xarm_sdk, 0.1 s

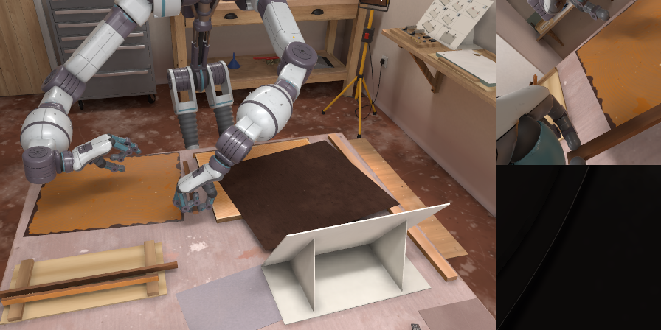R 516 -456 922, -12 72 -69, 12 70 71, 35, tips 21 21 153, 22 99 155, 9 54 93. L 735 -315 829, 12 -6 -99, 18 98 -4, 3, tips 25 -40 134, 28 -72 136, 9 -56 78. Base. Camera 1664 -587 1678, -74 35 -57, 42 91 2
right.set_servo_cartesian([515.8, -455.9, 922.4, 134.1, -9.7, 179.9])
right.set_gripper_position(251)
right.move_thumb(21.5, 21.4, 153.3)
right.move_index(21.7, 99.5, 154.9)
right.move_middle(8.6, 54.3, 92.9)
left.set_servo_cartesian([735.5, -314.5, 829.5, -177.7, 7.6, 170.0])
left.set_gripper_position(22)
left.move_thumb(25.0, -40.4, 133.6)
left.move_index(27.5, -72.3, 135.9)
left.move_middle(8.9, -55.5, 78.3)
base.move(0.0, 0.0, 0.0)

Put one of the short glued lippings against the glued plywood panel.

right.set_servo_cartesian([520.6, -442.3, 915.4, 134.0, -9.6, 179.8])
right.set_gripper_position(168)
right.move_thumb(21.5, 29.3, 153.3)
right.move_index(22.7, 88.5, 154.9)
right.move_middle(8.6, 54.5, 92.5)
left.set_servo_cartesian([733.9, -313.8, 840.6, -177.1, 9.0, 170.1])
left.set_gripper_position(0)
left.move_thumb(28.0, -50.5, 129.5)
left.move_index(29.0, -61.7, 130.6)
left.move_middle(8.9, -55.6, 78.2)
base.move(0.0, -0.2, 0.0)
